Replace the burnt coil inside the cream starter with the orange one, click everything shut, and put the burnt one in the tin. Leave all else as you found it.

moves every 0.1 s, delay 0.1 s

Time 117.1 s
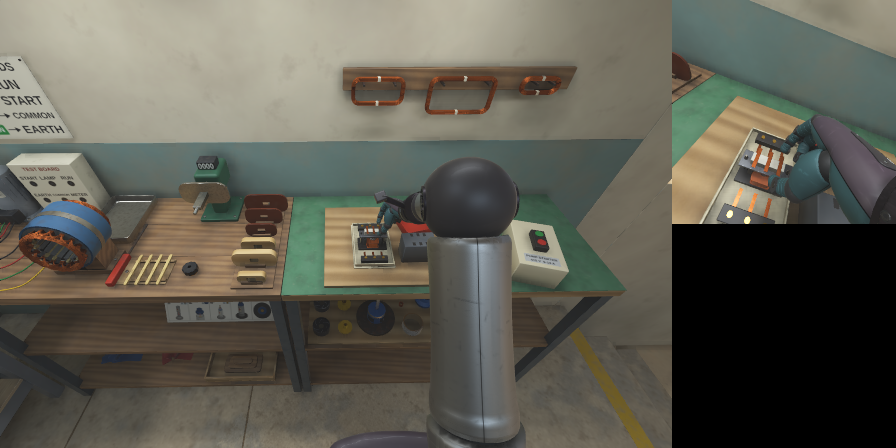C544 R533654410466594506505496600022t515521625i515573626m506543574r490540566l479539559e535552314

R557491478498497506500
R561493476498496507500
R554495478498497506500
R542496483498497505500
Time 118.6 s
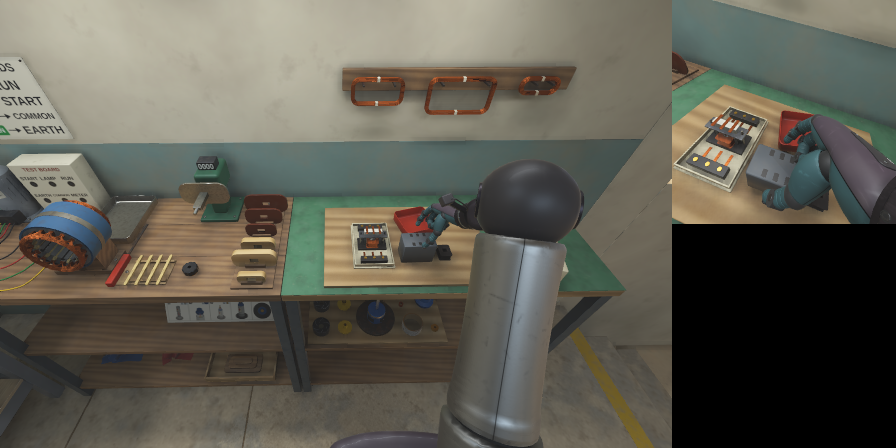C544 R560651399456590500499500600048t515503625i515590626m506543574r490540566l479539559e550553313

R500523502
R500519500
R500511500
hold
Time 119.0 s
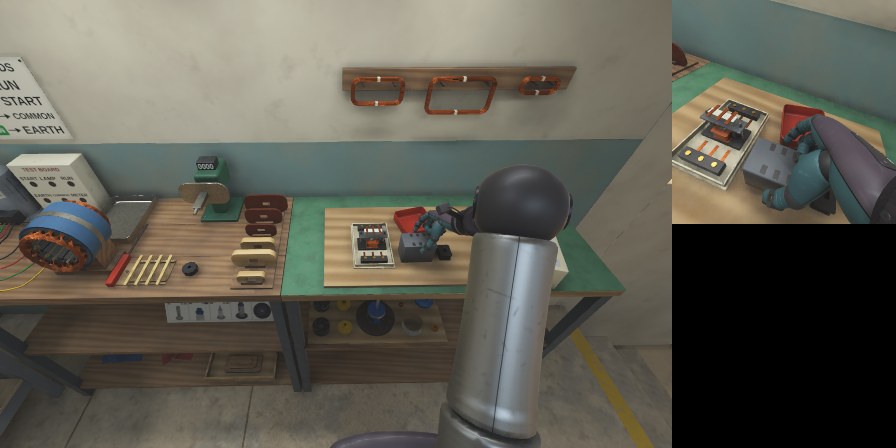C544 R560659401456590498497500600048t515503625i515590626m506543574r490540566l479539559e552557316

hold
Rt500505500i500495500
Rt500511500i500488500
Rt500511500
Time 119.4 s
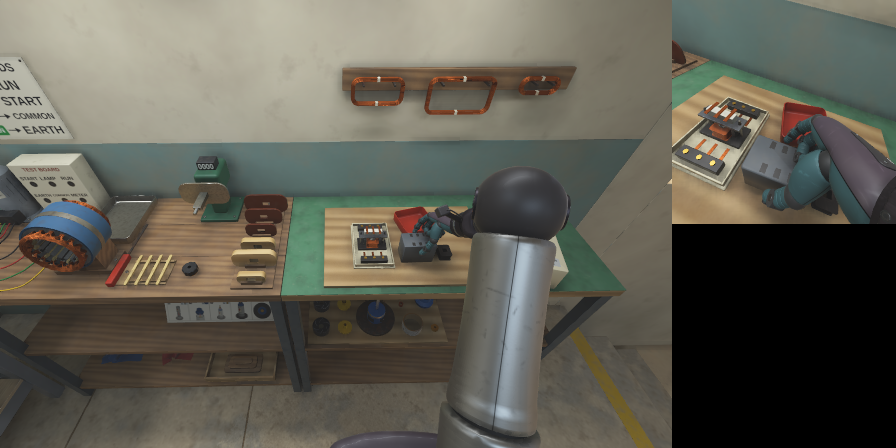C544 R560661401456590499497500600047t515504625i515589626m506543574r490540566l479539559e553558317

Rt500510500i500489500
Rt500499500i500499500
Rt500506499i500492499m500500499r500500499l500500499
Rt501515498i502484497m500500497r500500497l501500497
Rt501522497i502479496
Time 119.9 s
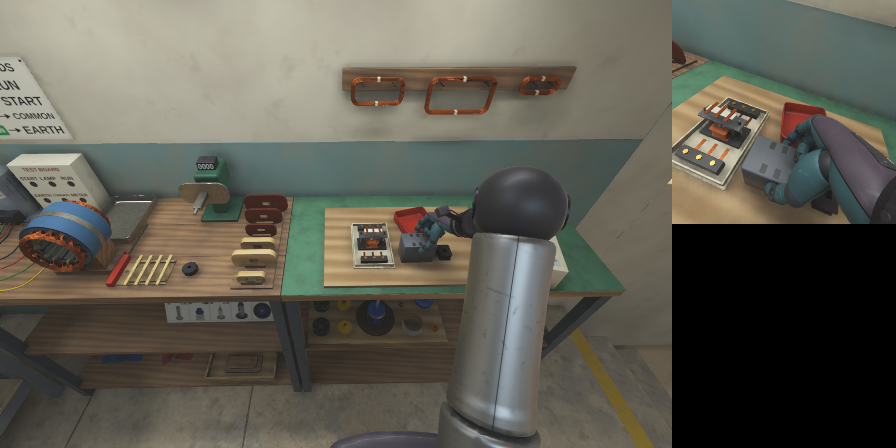C544 R560661401456590498497500600034t515512624i515579625m506543573r490540565l478539559e552558317

Rm500500497r500500497l501501497
Rt502524496i502478496m500500497r500500497l501501497
Rm500500497
Rm500500497r500500497l500500498
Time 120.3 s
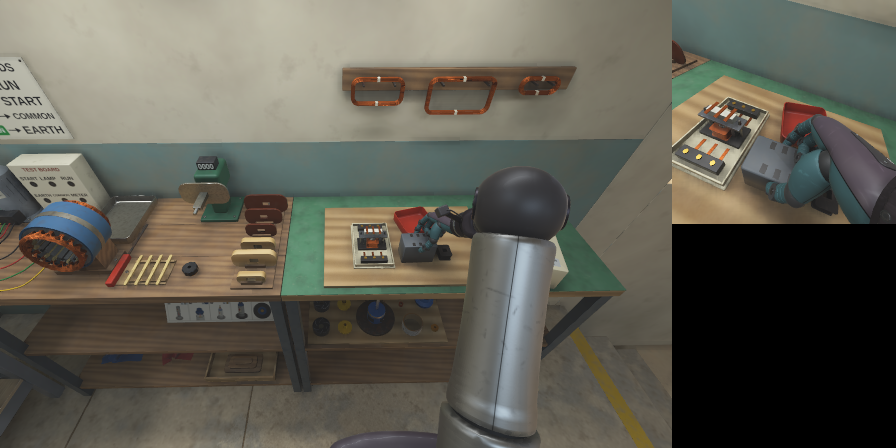C544 R560661401456590498497500600032t515513624i515578625m506543569r490540561l479540555e552558317

hold
Rt501522496m500500497r500501497l500500498
R500498499
R500491499
R500481499m500501498r499501499l500501499
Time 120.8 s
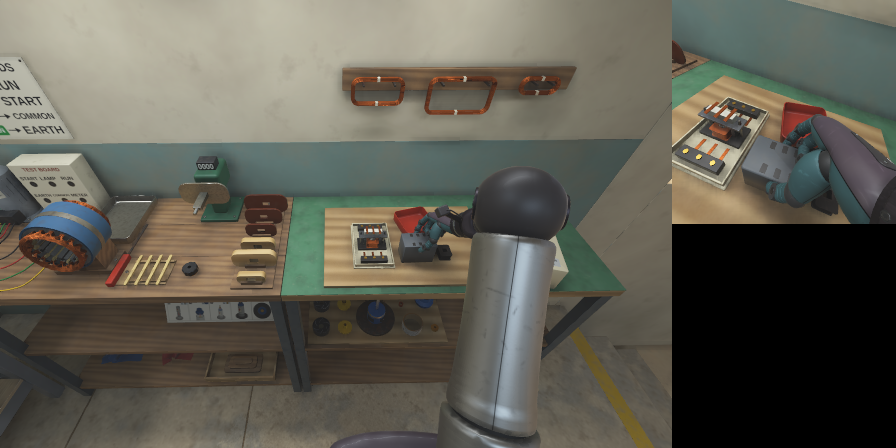C544 R560661401456590498497500600032t515514624i515579625m506543565r490541558l479540552e552558317

R499469499
R497460500
R491457502t502522496m500501499r500501499l500501499e490484484
R483457504
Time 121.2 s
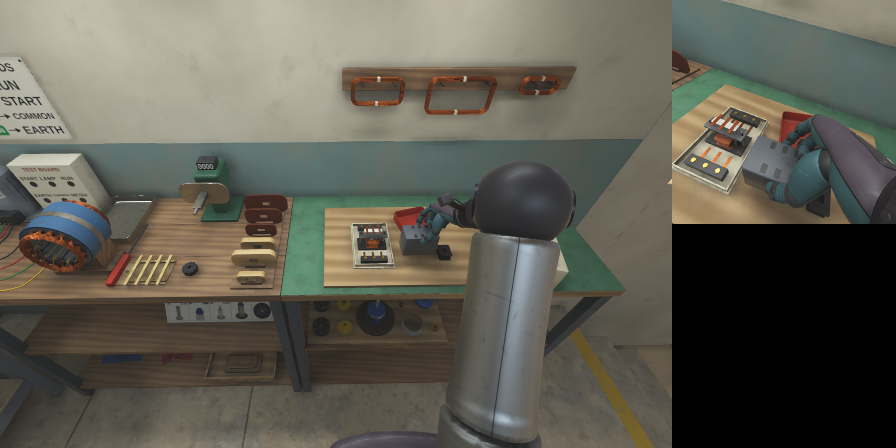C544 R559650401456590499497500600033t515514624i515579625m506544564r490541557l478541552e550554314

R469462508
R456467512500501500500
R446473516
R442478517500502500500
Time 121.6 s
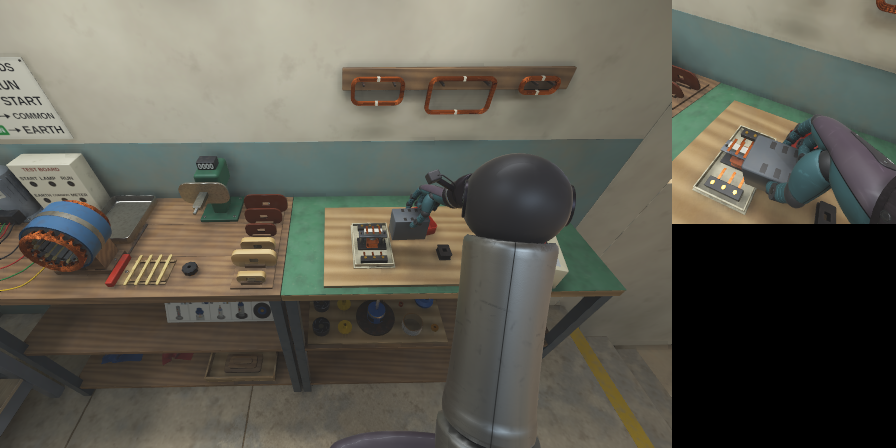C544 R548638405456590499498500600033t515514624i515579625m506545563r490542556l478541551e544548309

R446490515
R454502513
R470515508500501500500
R483519504
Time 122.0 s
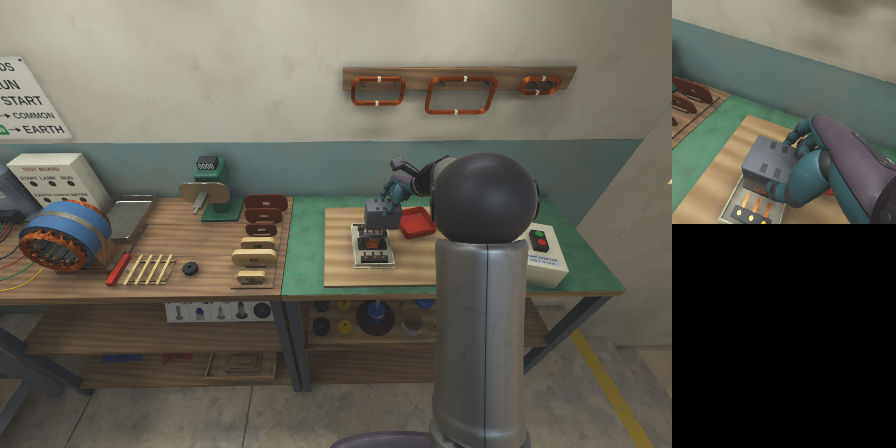C544 R531635410457590499499500600033t515514624i515579625m506545563r490542556l478541551e535548308

R494515501
hold
R501501499
hold
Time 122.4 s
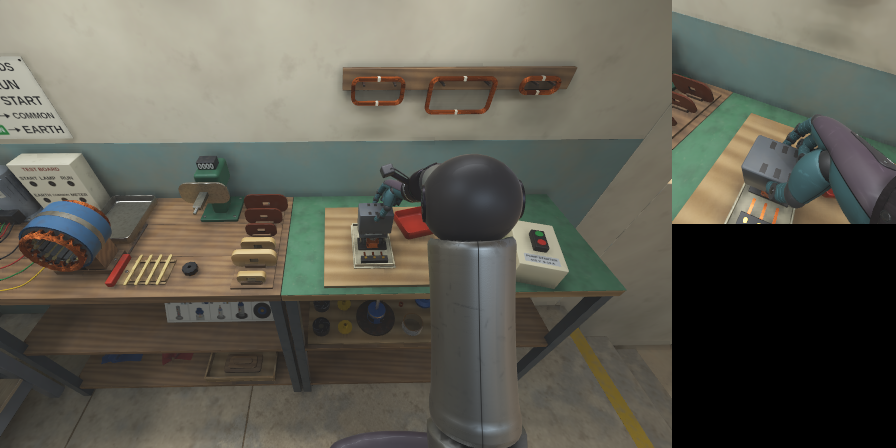C544 R528640411456590499499500600033t515514624i515579625m506545563r490542556l478541551e533550310

hold
R501504499e505501502
R501510499
R501518499499500501500
R500523500498500501500
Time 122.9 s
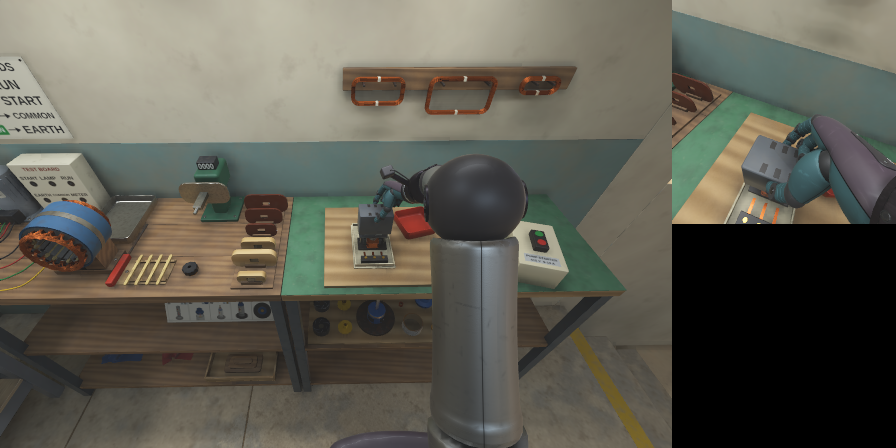C544 R528641411457590500500500600033t515514624i515579625m506545563r490542556l478541551e535550311

R501528503497500501500
R501530505495500500500
R501527504495500500500
R501520503496500500500
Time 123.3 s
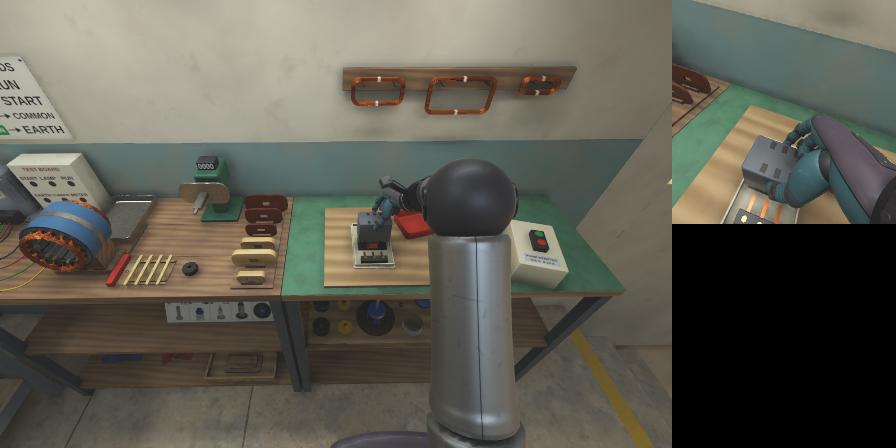C544 R528651412456590496500504600033t515514624i515579625m506545563r490542556l478541551e535555316

R501512501
R501507501
R501504500
R500503500
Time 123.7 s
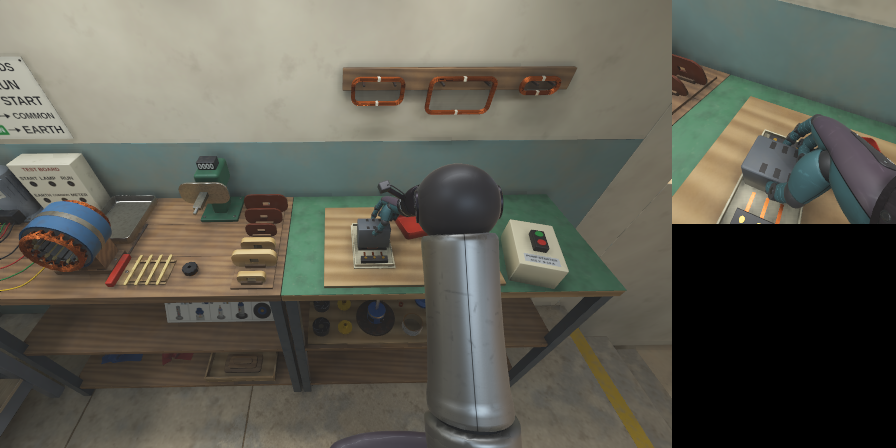C544 R528657413456589493499508600033t516513624i515578625m506545563r490542556l478541551e535558319

R499501499
R498500499
R499499498
R500499497
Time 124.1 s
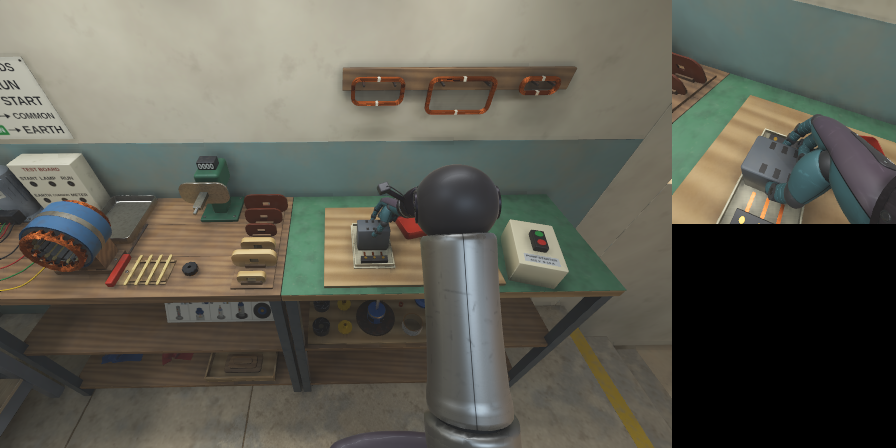C544 R527658413456589493500508600033t516513624i515578625m506545563r490542556l478541551e535559320

R501499495
R502500494502500500500
R502500494503500500500
R501501494505500500500
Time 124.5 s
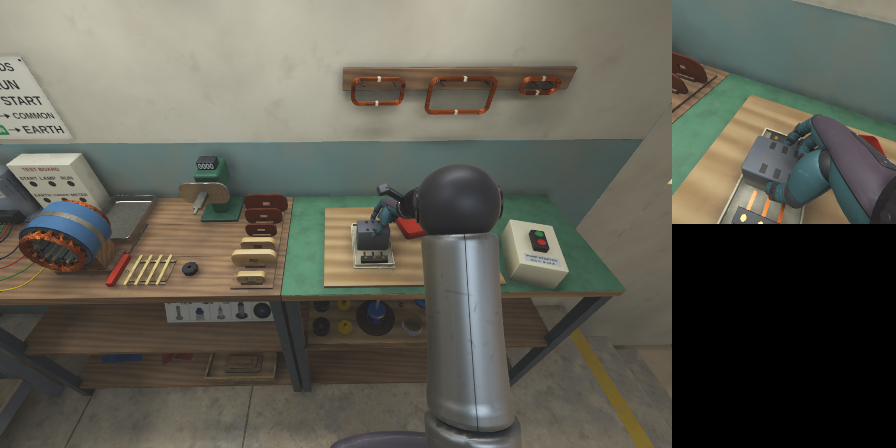C544 R527658412456589494500507600033t515513624i515578625m506545563r490542556l478541551e535558319

R501501495505500500500
R501502496504500500500
R501501498503500500500
hold
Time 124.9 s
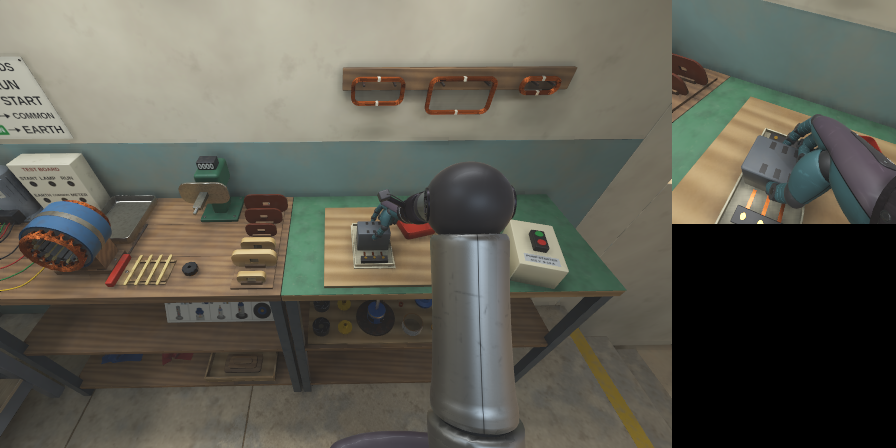C544 R528658411456590499500501600033t515513624i515578625m506545563r490542556l478541551e538556318

hold
hold
hold
R501503499
R500507499
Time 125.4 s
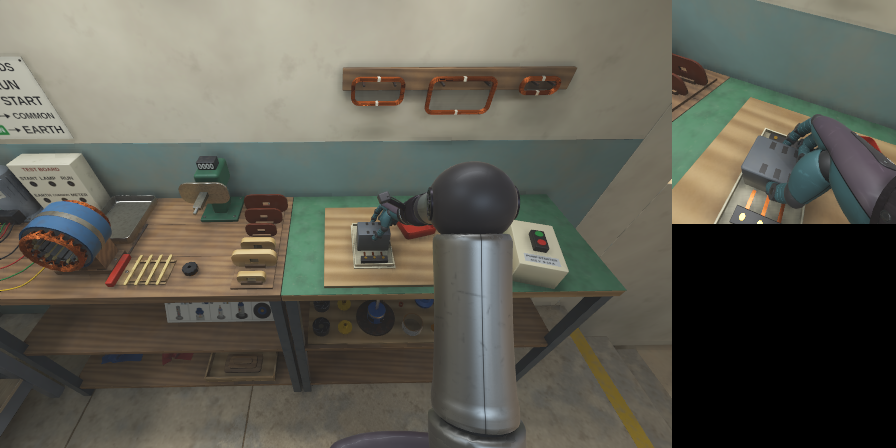C544 R528659411456590500500500600033t515513624i515578625m506545563r490542556l478541551e538556318

R500512499
R500517499
R500520499
R500522498e507510508
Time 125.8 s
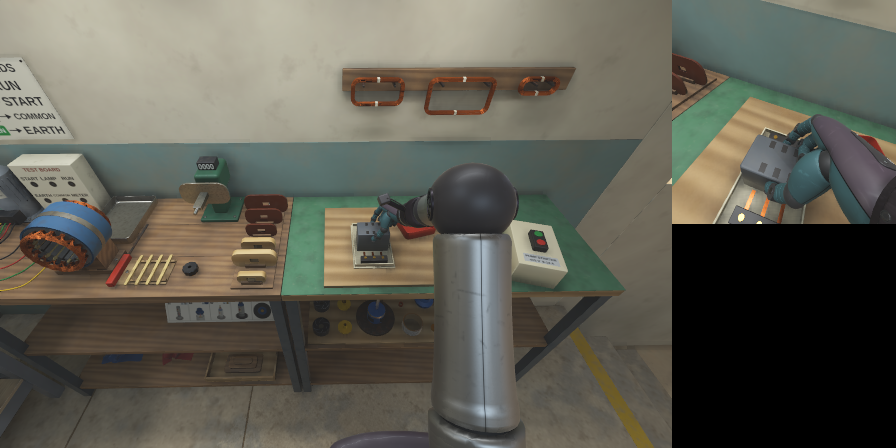C544 R528661412456590501500499600034t517513624i516578625m506545563r490542556l478541551e539558320

R499520497e507508507
hold
hold
hold
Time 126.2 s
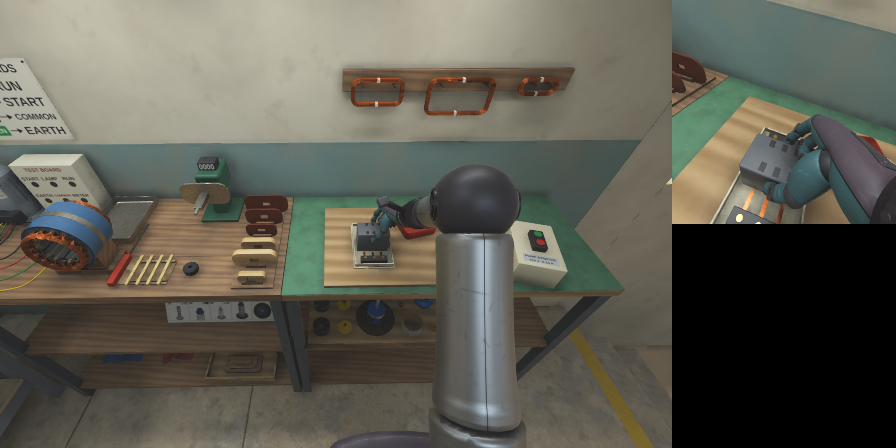C544 R528661413457590502499498600034t518512624i516577625m506545563r490542556l478541551e540558321

R499513497
R499506497
R499500497
R500495497
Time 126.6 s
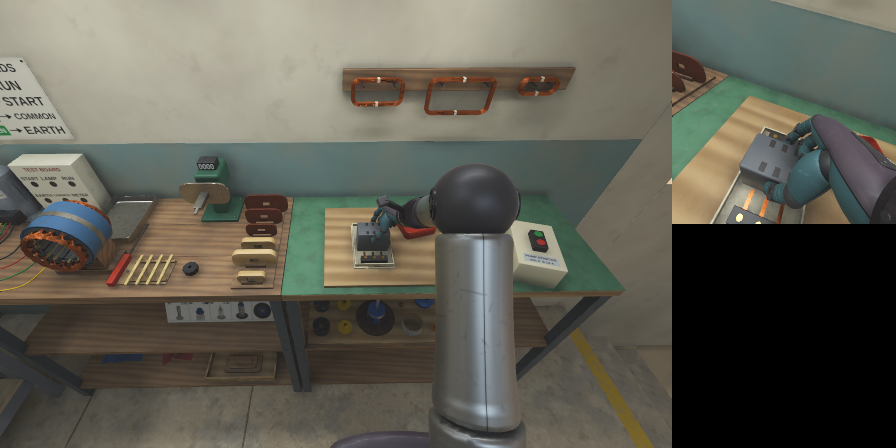C544 R528661412457590501500499600034t518512624i516577625m506545563r490542556l478541551e540558320

R500494497
hold
hold
hold
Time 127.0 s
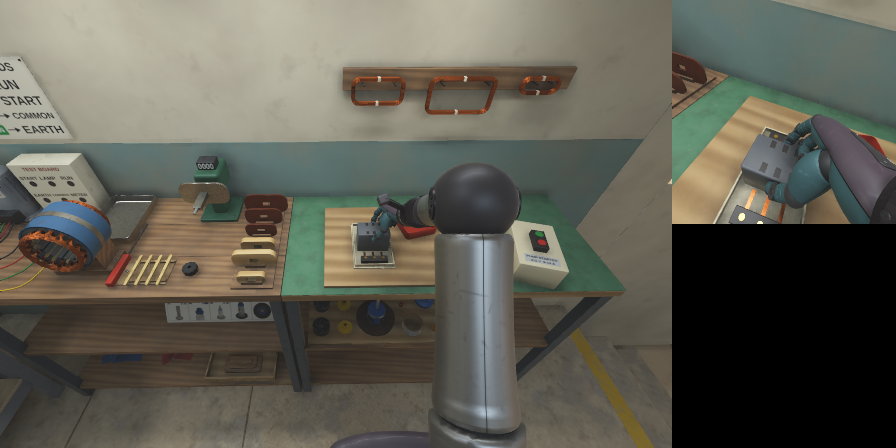C544 R528660411456590500500500600033t515513624i515578625m506545563r490542556l478542551e539557318

R501497499t502517498i502483497r500501500
Rt501505500i501494500
R501498499t500499500i500501500r500499500
Rt500497500i500503500r500499500
R501491499t500495500i500504500
R503482498t500490500i500510500m500499505r500500503l500499503
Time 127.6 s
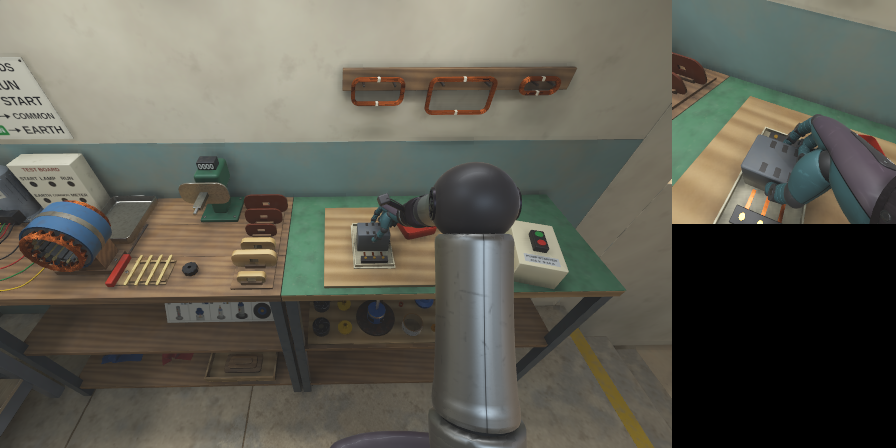C544 R528660411456590500500500600036t515512624i515580626m506545563r490542556l478542551e539557318

R513475497500501501500t500493500i500508500m500500506r500499503
R527476495m500500506r500499507l501498506
R545482493500503502500t500492500i500509500m500500506l501499503
R558488491500504502500m500499505
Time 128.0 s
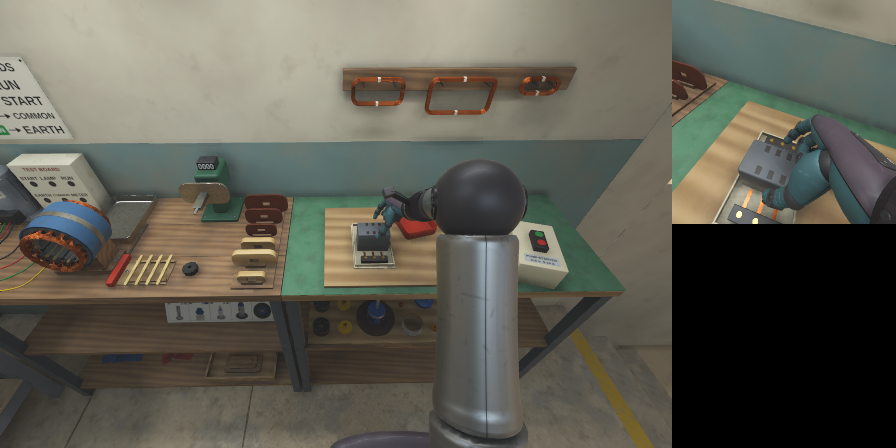C544 R530654411456590500500500600048t515503624i515589626m506545568r490541559l478540553e539554315

R566493489500504503500m500499504r500500502l500500502e530501497
R568494489500504503500r500500502
R569495489501504503500r500500502
R569495489501504503500l500500502
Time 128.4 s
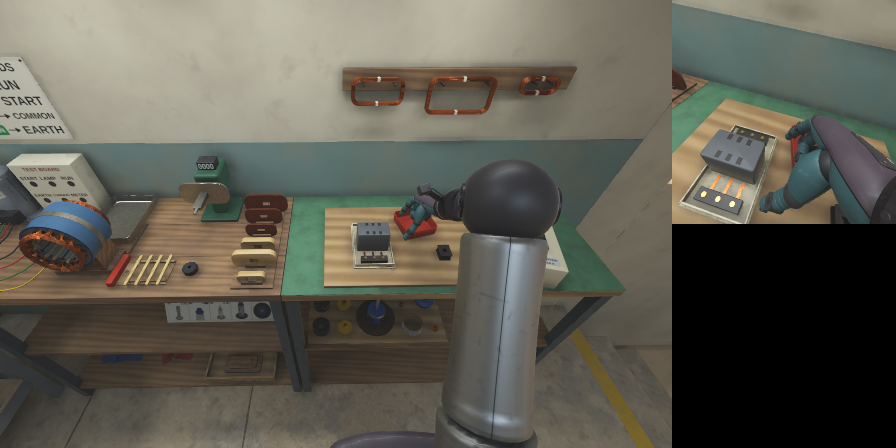C544 R552650407453588503505500600060t515496624i515598626m506543574r490540564l478539558e548553314

R569495489501504503500r500500501
R569495488500505503500
R569494489500505503500
R569495489500504503500e535515501
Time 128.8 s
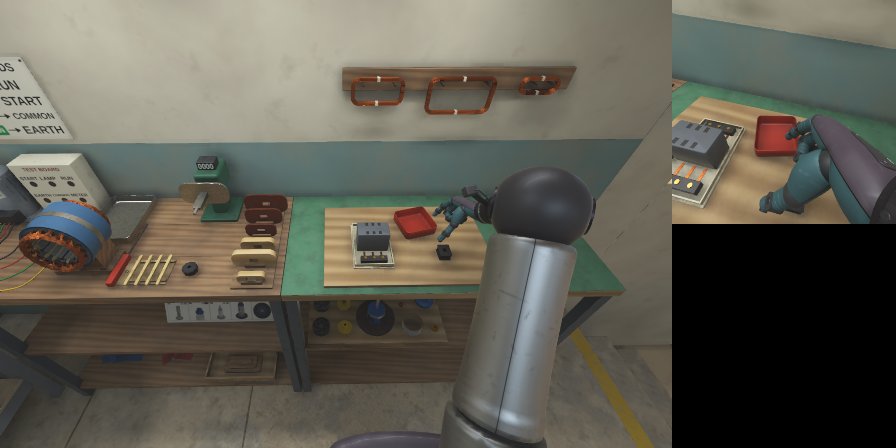C544 R575648404450586506510499599060t515496624i515598626m506543574r490540566l478539559e558556314

R568495489501504503500
R569495488501504503500
R568495488501505503500
R568494489500505503500
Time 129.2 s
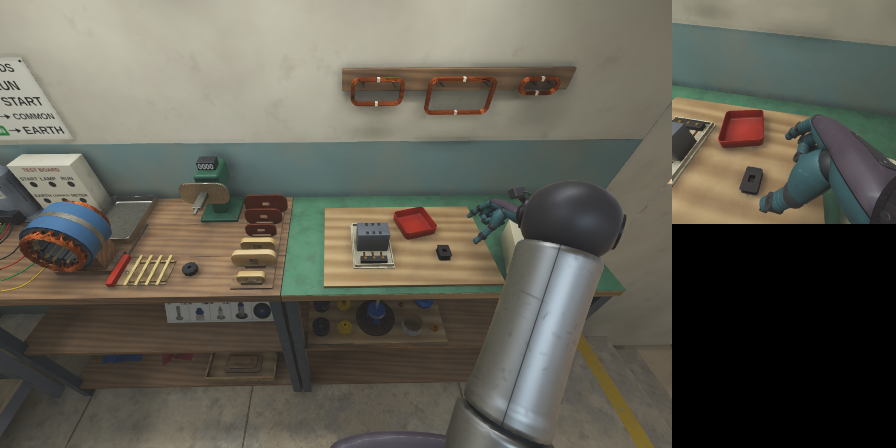C544 R599647400447585509515499599060t515496624i515598626m506543574r490540566l478539559e569562314

R568495489500505503500
R568495489501504503500
R567495489501504503500
R563495489501504503500
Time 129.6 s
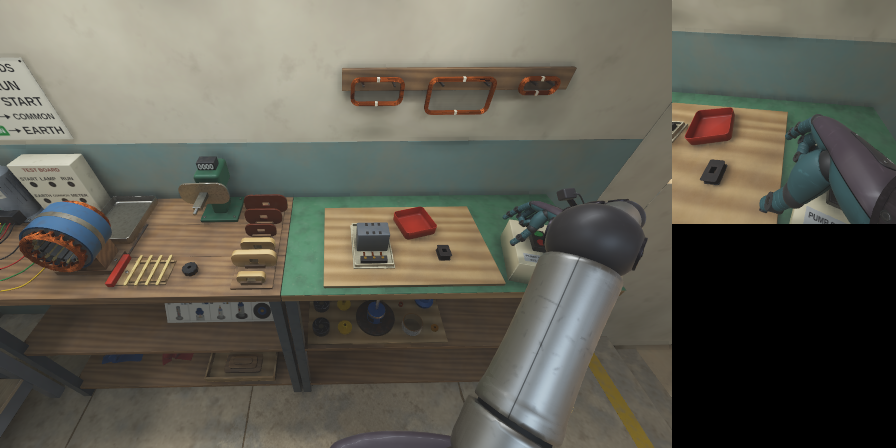C544 R623645397445583512521500598060t515496624i515598626m506543574r490540566l478539559e582572314

R552496491500504502500
R538497493
R520497496
hold
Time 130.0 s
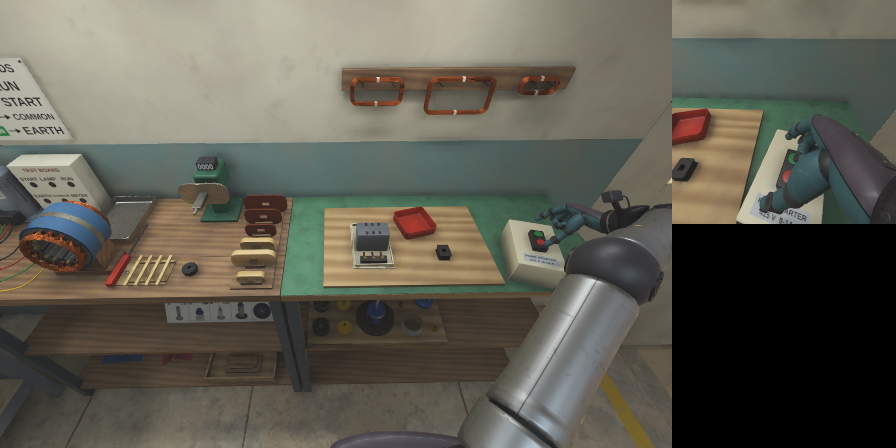C544 R642644394443581514525500597060t515496624i515598626m506543574r490540566l478539559e594585312

R501499499
hold
hold
R500502501
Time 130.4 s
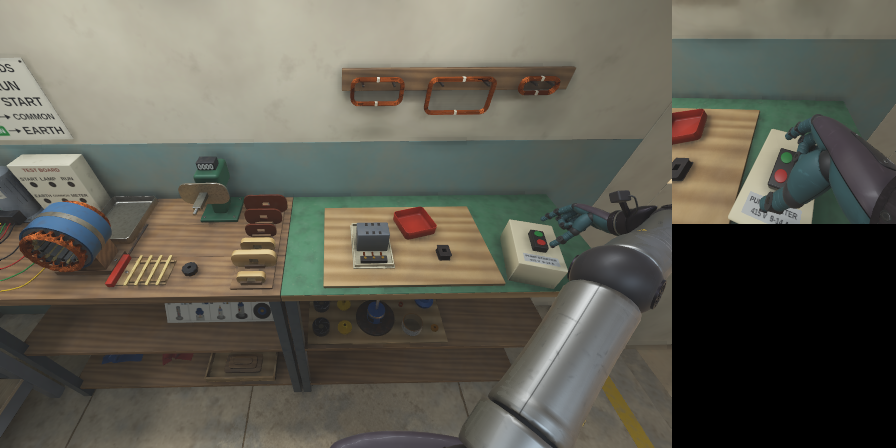C544 R644643393443581515525500597060t515496624i515598626m506543574r490540566l478539559e596587311

R500507504501501501500
R501514508
R502520510
R501523508
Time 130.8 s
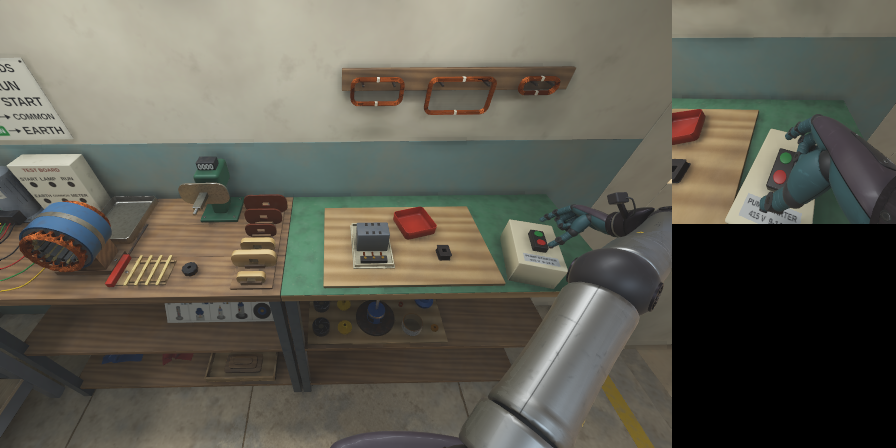C544 R644646395443580515526500597060t515496624i515598626m506543574r490540566l478539559e597590312

R500524504
R499520501
R499515499
R499509499
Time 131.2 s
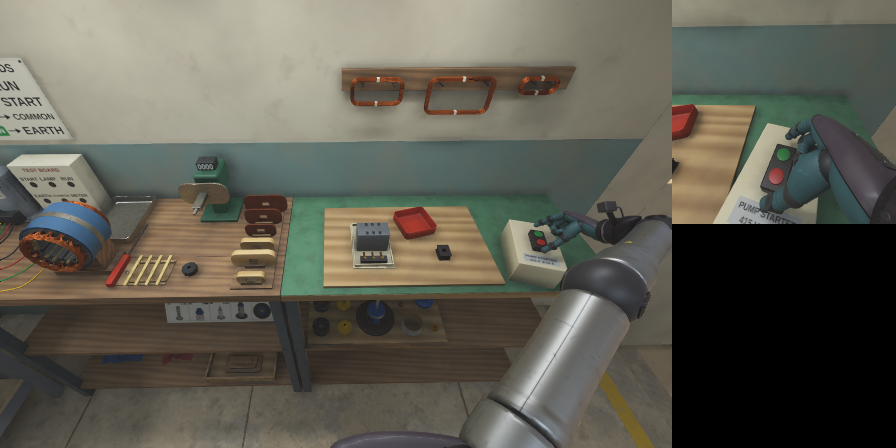C544 R645654397442580516526500597060t515496624i515598626m506543574r490540566l478539559e599597313

hold
hold
Rt500506500i500495500
Rt500512500i500489500
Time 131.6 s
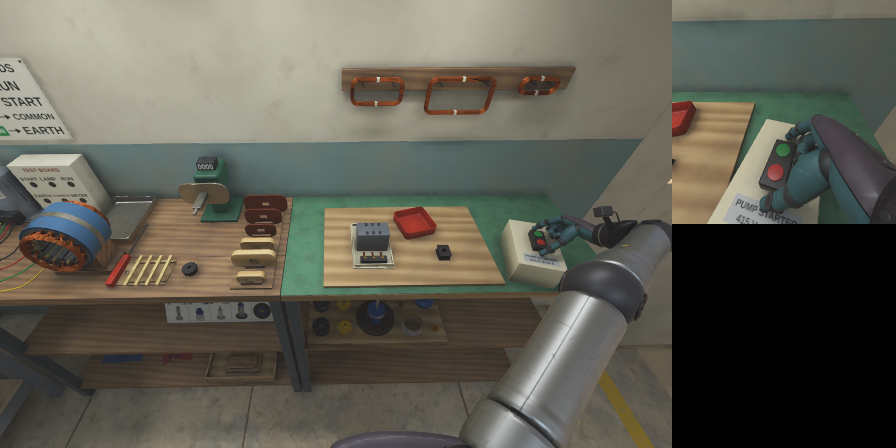C544 R645656397442580516526500597060t515496624i515598626m506543574r490540566l478539559e599598313

hold
Rt499511500i500491500
Rt499500500i500501500
Rt500508500i501493500m500500499r500500499l501500499
Rt501517500i501484500m500500497r500500497l501500497
Rt502523499i502478499
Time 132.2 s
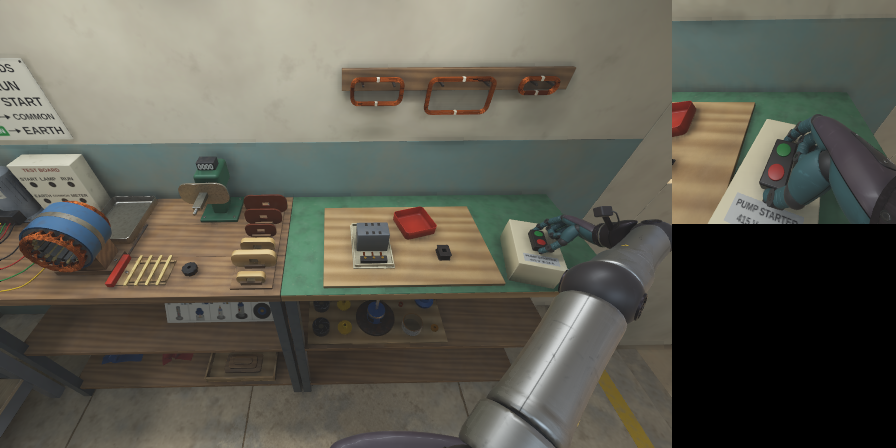C544 R645656397442580516526500597046t515505624i515589626m506543574r490540566l478539559e599598313

Rm500500497r500500497
Rt501522498i501478498m500500497r500500497l501500498
Ri501478498m500500497l501501498
Rm500500497r500500497l500500498
Rm500500497r500500497l500500498
